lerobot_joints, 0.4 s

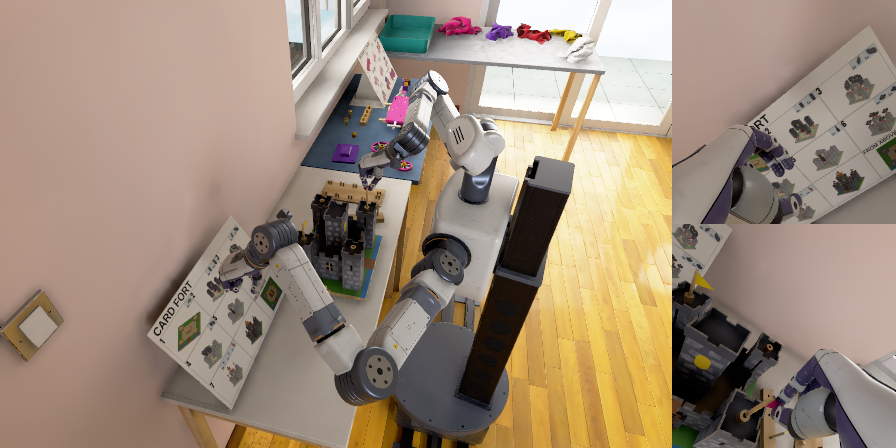R joints 125 35 -84 137 87 -92 97, 373 -64 246, 9 0 -100, 99 9 9, 0, tips 15 40 124, 16 52 126, 7 45 65, -10 42 57, -22 41 52. L joints 119 85 -84 108 83 -91 31, 466 463 272, 0 0 -100, -98 -19 0, 27, tips 15 -26 124, 24 -68 125, 7 -68 125, -10 -40 66, -22 -39 59. Torso joints 487. Base. Camera -45 977 1060, 35 -67 -65, -90 -44 -2
{"right_j1.pos": 125.1, "right_j2.pos": 35.4, "right_j3.pos": -83.7, "right_j4.pos": 136.8, "right_j5.pos": 87.2, "right_j6.pos": -92.4, "right_j7.pos": 96.8, "right_grip.pos": 0, "right_thumb_x.pos": 14.6, "right_thumb_y.pos": 40.4, "right_thumb_z.pos": 124.2, "right_index_x.pos": 16.4, "right_index_y.pos": 52.3, "right_index_z.pos": 125.8, "right_middle_x.pos": 6.7, "right_middle_y.pos": 44.9, "right_middle_z.pos": 64.6, "right_ring_x.pos": -9.9, "right_ring_y.pos": 42.0, "right_ring_z.pos": 57.3, "right_little_x.pos": -21.7, "right_little_y.pos": 41.1, "right_little_z.pos": 52.4, "left_j1.pos": 118.9, "left_j2.pos": 85.0, "left_j3.pos": -84.2, "left_j4.pos": 107.6, "left_j5.pos": 82.8, "left_j6.pos": -91.1, "left_j7.pos": 31.3, "left_grip.pos": 28, "left_thumb_x.pos": 15.4, "left_thumb_y.pos": -25.9, "left_thumb_z.pos": 124.4, "left_index_x.pos": 23.8, "left_index_y.pos": -68.1, "left_index_z.pos": 124.9, "left_middle_x.pos": 6.6, "left_middle_y.pos": -67.6, "left_middle_z.pos": 125.5, "left_ring_x.pos": -9.7, "left_ring_y.pos": -40.2, "left_ring_z.pos": 65.9, "left_little_x.pos": -21.6, "left_little_y.pos": -38.8, "left_little_z.pos": 59.5, "t1.pos": 487.4, "forward.pos": 0.0, "left.pos": 0.0, "turn_left.pos": 0.0}

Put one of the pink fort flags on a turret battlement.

{"right_j1.pos": 124.4, "right_j2.pos": 35.4, "right_j3.pos": -84.3, "right_j4.pos": 137.6, "right_j5.pos": 86.1, "right_j6.pos": -92.1, "right_j7.pos": 97.6, "right_grip.pos": 0, "right_thumb_x.pos": 15.7, "right_thumb_y.pos": 47.5, "right_thumb_z.pos": 121.9, "right_index_x.pos": 17.3, "right_index_y.pos": 44.4, "right_index_z.pos": 123.1, "right_middle_x.pos": 6.7, "right_middle_y.pos": 44.9, "right_middle_z.pos": 64.5, "right_ring_x.pos": -9.9, "right_ring_y.pos": 42.2, "right_ring_z.pos": 56.9, "right_little_x.pos": -21.3, "right_little_y.pos": 41.1, "right_little_z.pos": 52.5, "left_j1.pos": 118.9, "left_j2.pos": 85.0, "left_j3.pos": -84.2, "left_j4.pos": 107.7, "left_j5.pos": 82.8, "left_j6.pos": -91.1, "left_j7.pos": 31.3, "left_grip.pos": 28, "left_thumb_x.pos": 15.4, "left_thumb_y.pos": -26.1, "left_thumb_z.pos": 123.9, "left_index_x.pos": 23.8, "left_index_y.pos": -67.5, "left_index_z.pos": 124.8, "left_middle_x.pos": 6.6, "left_middle_y.pos": -67.0, "left_middle_z.pos": 125.0, "left_ring_x.pos": -9.7, "left_ring_y.pos": -40.7, "left_ring_z.pos": 65.3, "left_little_x.pos": -21.0, "left_little_y.pos": -38.9, "left_little_z.pos": 58.9, "t1.pos": 487.4, "forward.pos": 0.0, "left.pos": -0.1, "turn_left.pos": 0.0}
